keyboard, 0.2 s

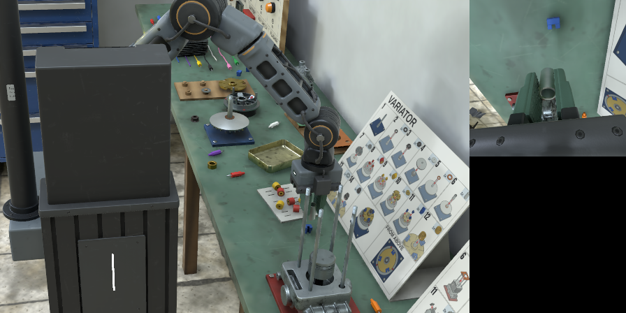R 212 842 1261, 0 100 0, 97 0 24, 19. Base. Camera 946, 3 50 87, 100 -6 0

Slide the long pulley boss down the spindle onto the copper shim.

> a13 r27 w37 x19
